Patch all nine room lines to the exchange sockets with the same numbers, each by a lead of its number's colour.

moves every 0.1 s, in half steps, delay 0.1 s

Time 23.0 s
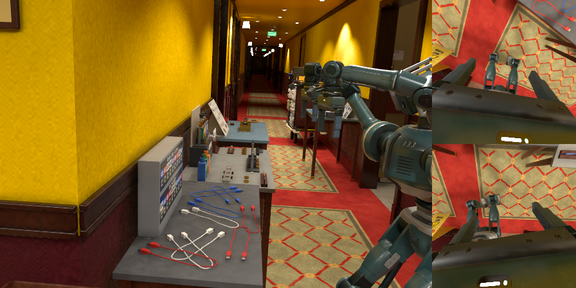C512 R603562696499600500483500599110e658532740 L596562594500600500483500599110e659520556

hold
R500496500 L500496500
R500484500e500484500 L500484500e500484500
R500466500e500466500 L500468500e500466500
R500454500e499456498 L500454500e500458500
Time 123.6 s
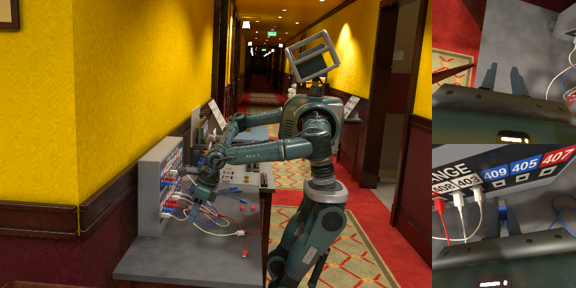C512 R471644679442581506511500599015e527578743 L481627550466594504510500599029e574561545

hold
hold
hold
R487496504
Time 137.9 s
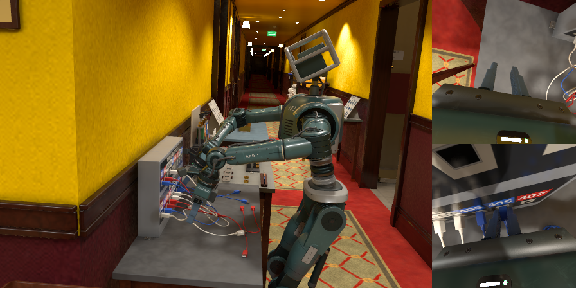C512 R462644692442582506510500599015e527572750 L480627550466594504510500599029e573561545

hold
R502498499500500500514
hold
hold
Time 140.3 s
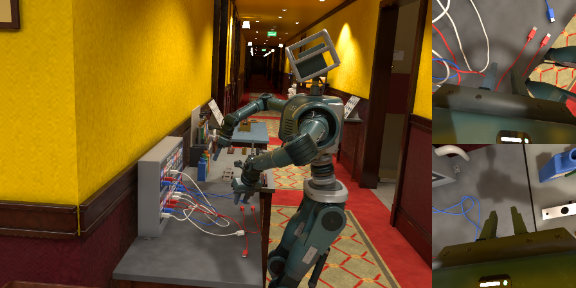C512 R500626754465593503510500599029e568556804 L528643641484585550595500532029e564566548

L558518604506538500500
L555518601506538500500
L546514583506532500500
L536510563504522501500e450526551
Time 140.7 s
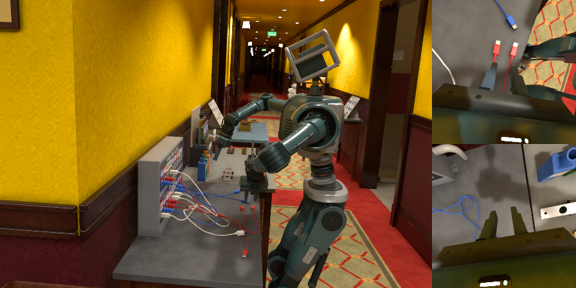C512 R500626754465594503510500599029e569556804 L541647664499583556600500503029e545576560

R500500500 L520506536502512499500e469512531
hold
hold
hold
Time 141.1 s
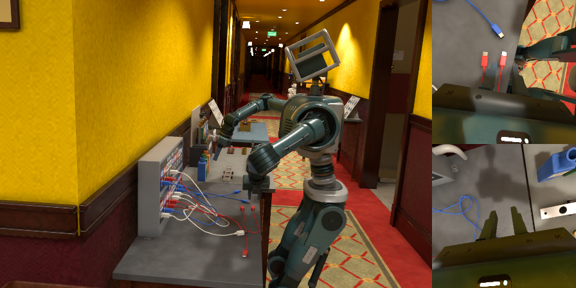C512 R500626754465594504510500599029e569556804 L545648670503582557600499495029e538580567

hold
L500516508
L501532518501498502500
L500540523501496502500
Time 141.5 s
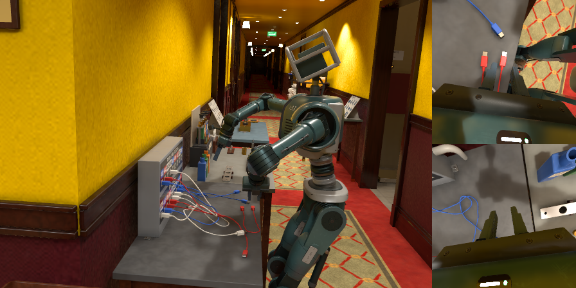C512 R500626754465594504510500599029e569556804 L545651671503582557600499496029e538581568

L500542521500496500500
L501536518
L500532515500498500500
L499524511
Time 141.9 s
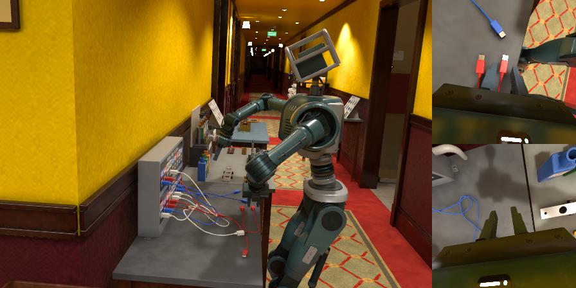C512 R500626754465594504510500599029e569556804 L545659676501582558600500498029e537589573

L500516506
L501508504
hold
hold
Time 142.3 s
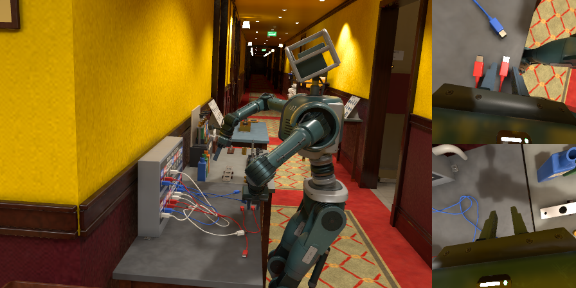C512 R500626754465594504510500599029e569556804 L545662677501582558600500498029e537592575

L499500498500500500471
hold
L500500500
hold
hold
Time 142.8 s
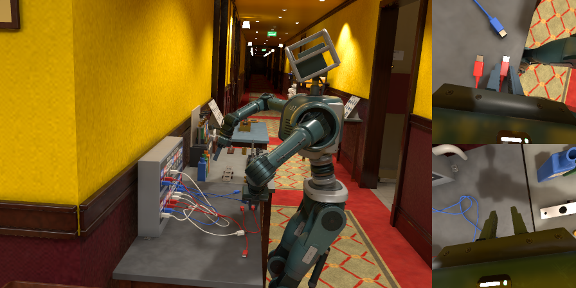C512 R500626754465594504510500599029e569556804 L545662677501582558600500498015e537592575

hold
L501482496
L496464493500498500500
L479450500500486500500
L460444511500474500500
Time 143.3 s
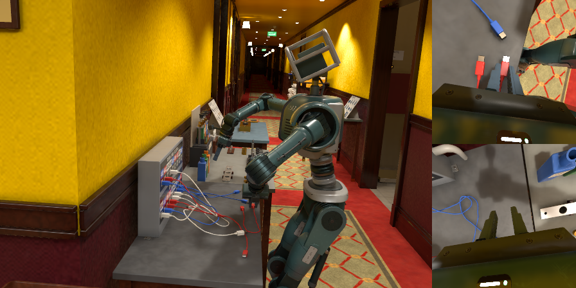C512 R500626754465594504510500599029e569556804 L544657676500582558600500501015e537589573

L438450523498460501500e483498519
L421458536500448500500
L412466543500444500500
L410470543500442500500
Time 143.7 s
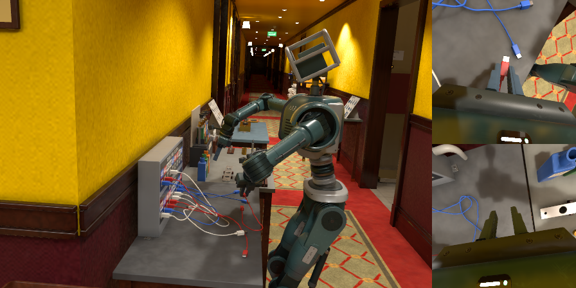C512 R500626754465594504510500599029e569556804 L531647681484582555596500528015e534589577

L408472544501440502500
L410474543501440502500e468518579
L412474543500440500500e468510586
L412474541500440500500e473508590
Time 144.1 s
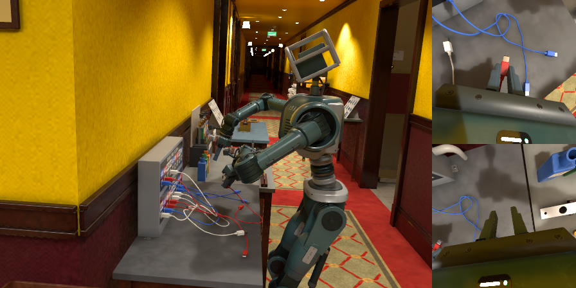C512 R500626754465594504510500599029e569556804 L511641691462582542574500567015e528595593

L415476538500440500500e479504595
L421482536501440502500e484502594
L429500530501444502500e493504589
L437520521500450500500e500506577
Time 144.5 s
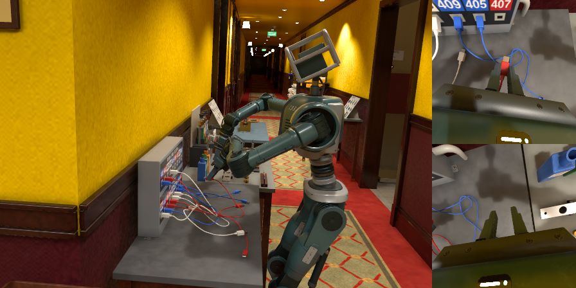C512 R500626754465594504510500599029e569556804 L493636700447582521536499593015e523596613

L441534512500468500500
L440540506501486502500
L449534504
R500500500 L461522502
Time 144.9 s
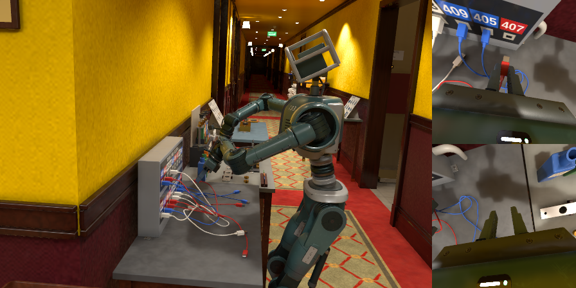C512 R500626754465594504510500599029e569556804 L479642704444583506510499600015e523597626

L480510501
L492504500
hold
hold
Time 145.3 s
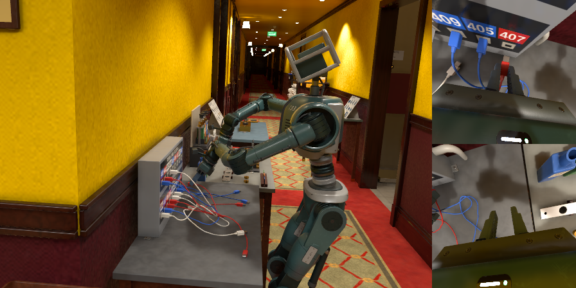C512 R500626754465594504510500599029e569556804 L473645704444582506510499599015e524597628

hold
hold
hold
L490498501
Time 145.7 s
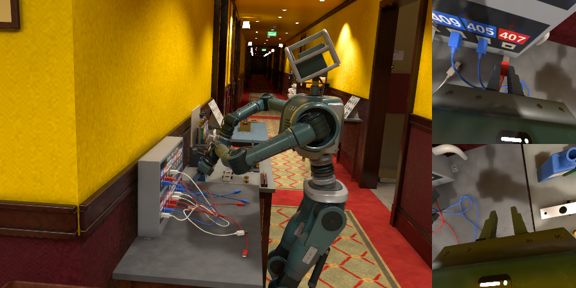C512 R500626754465594504510500599029e569556804 L473645704443582507510499599015e524597628

L480498501
L480498503
L484500502
L486502502
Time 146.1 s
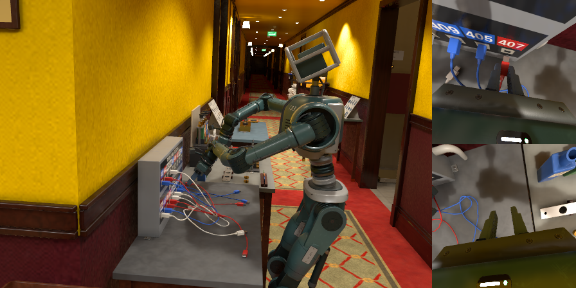C512 R500626754465594504510500599029e569556804 L470645704444582506510499599015e523596629

L484502500
L482502501
L480502501
L471500502
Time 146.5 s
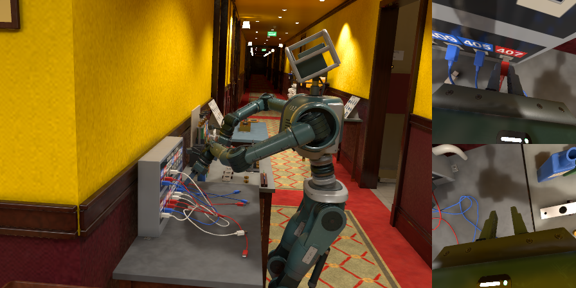C512 R500626754465594504510500599029e569556804 L467645705444582507510499599015e523596630

L468500503
L468502503
hold
L475500501501500504500
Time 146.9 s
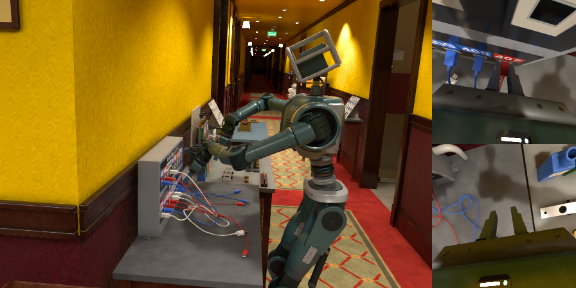C512 R500626754465594504510500599029e569556804 L465645705445583506510500599015e523595632

hold
L477500500
L490500501
L500500500e497498490
L502500499
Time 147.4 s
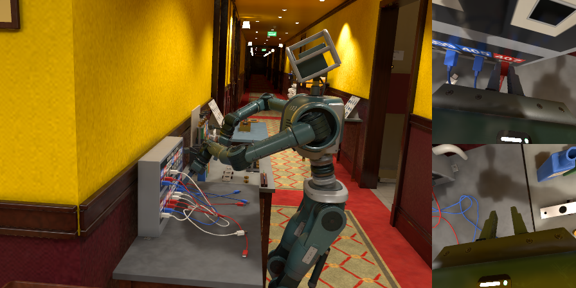C512 R500626754465594504510500599029e569556804 L465645705445583506510500599015e523595632

hold
L502498499
hold
L502498499500500500514
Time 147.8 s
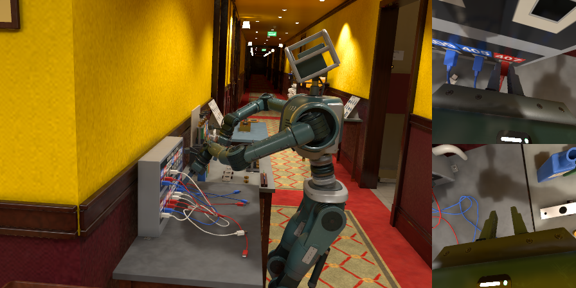C512 R499626754465594504510500599029e569556804 L465645705444582506510499599015e522595631

hold
hold
hold
L502496499
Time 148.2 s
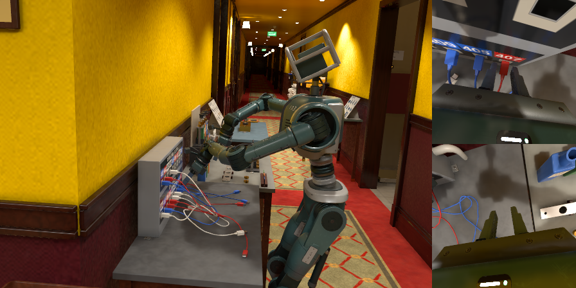C512 R500626754465594504510500599029e569556804 L465645705444582506510499599029e523595631

L516474500
L530448496
L541432484500502500500
L546428471500504500500
